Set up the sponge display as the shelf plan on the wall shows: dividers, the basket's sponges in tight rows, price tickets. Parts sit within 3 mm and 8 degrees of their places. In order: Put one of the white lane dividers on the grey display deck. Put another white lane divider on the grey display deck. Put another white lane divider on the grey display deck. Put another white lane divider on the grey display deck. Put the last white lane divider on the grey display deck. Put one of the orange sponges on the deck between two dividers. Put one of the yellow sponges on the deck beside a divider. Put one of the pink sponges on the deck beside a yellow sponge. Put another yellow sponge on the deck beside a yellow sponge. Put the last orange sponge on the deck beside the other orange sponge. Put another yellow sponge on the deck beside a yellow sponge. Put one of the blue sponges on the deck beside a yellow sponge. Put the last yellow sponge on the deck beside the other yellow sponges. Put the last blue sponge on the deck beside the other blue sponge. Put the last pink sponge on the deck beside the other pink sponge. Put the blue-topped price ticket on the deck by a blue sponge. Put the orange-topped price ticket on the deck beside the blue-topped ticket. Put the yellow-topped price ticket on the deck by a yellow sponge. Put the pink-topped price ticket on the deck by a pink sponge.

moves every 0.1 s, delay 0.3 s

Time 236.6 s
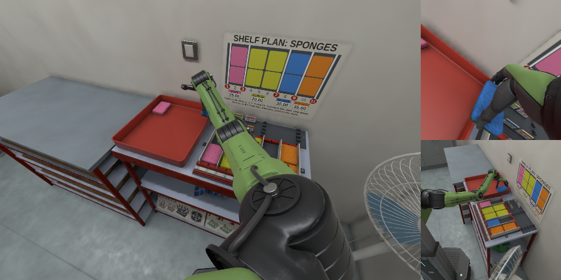C546 R494624432502600501527498596096t516490624i521602625m504603625r487599621e516590340 E451546

B435501478
B439502478
B444501481
R498500500 B450501484
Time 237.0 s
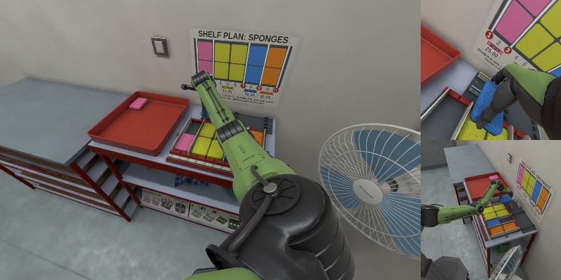C546 R494624432502600502527498596096t516490624i521602625m504603625r487599621e516590341 E451546

R497500500 B458501487
B467501489
B475500493
B484500496
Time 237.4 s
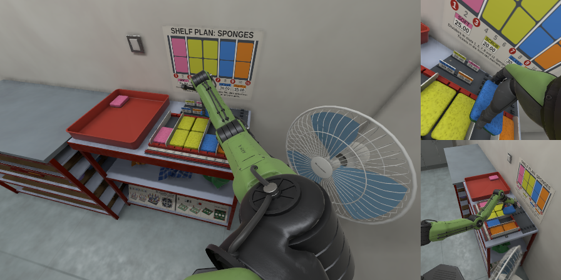C546 R493624432502600502527498596096t516490624i521602625m504603625r487599621e515590341 E451546

B493500497
hold
hold
hold
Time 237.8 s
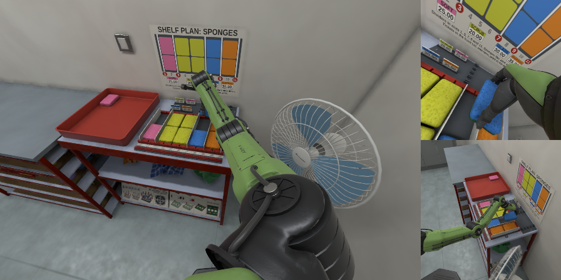C546 R494624432502600502527498596096t516490624i521602625m504603625r487599621e516590341 E451546

hold
hold
hold
hold
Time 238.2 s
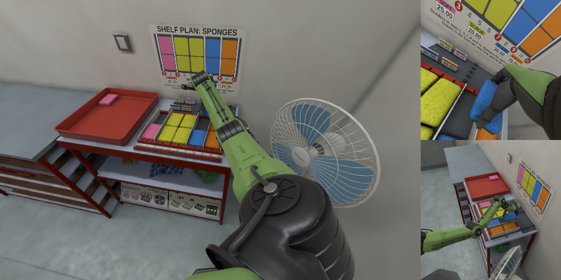C546 R494624432502600501527498596096t516490624i521602625m504603625r487599621e516590340 E451546

R494503499499499500500
R487507497498497501500
R480512495496496501500
R478516495496495501500
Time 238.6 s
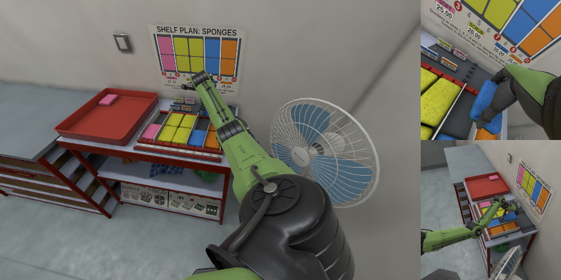C546 R494624432502600502527498596096t516490624i521602625m504603625r487599621e516590341 E451546

R484518496
R492518498499498501500
R498519499
R500519500
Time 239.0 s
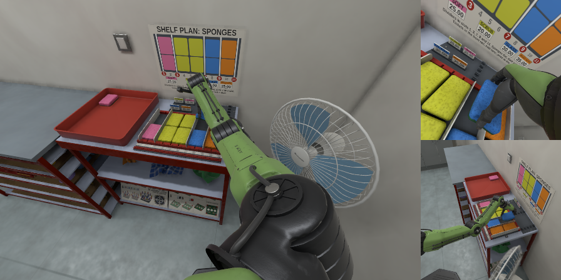C546 R487628430501600497522503598096t516490624i521602625m504603625r487599621e511589340 E451546

R501521499
R500520500500500501500
R500519500
R500515500
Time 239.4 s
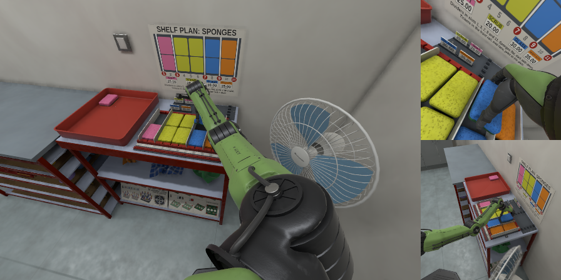C546 R485635430500600496520504598096t516490624i521602625m504603625r487599621e510591339 E451546

R500511499
R500507499
R500504500t499500500i500503499m500502499r500503500
R500502500500500500500t499493498i500507497m500507498r500510498
